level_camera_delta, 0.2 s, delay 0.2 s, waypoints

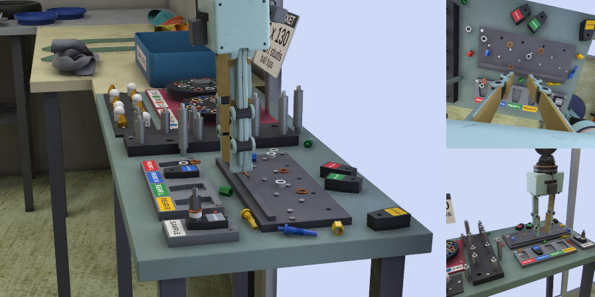R 19 338 1087, 4 100 2, 26 1 -97, 42. Camera 1208, 0 29 96, 100 0 0

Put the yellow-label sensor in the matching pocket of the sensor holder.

R589500448501497497500
